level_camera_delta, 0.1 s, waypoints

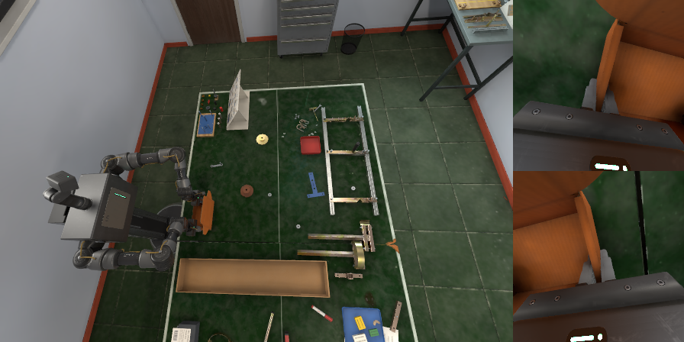R -582 1558 179, 22 98 -1, -3 -1 -100, 9. L -575 1560 389, 21 98 0, -3 1 -100, 9. Base. Camera 1584, -10 93 37, 99 10 0

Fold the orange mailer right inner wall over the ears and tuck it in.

R500478499500500501496 L501476499500500500491
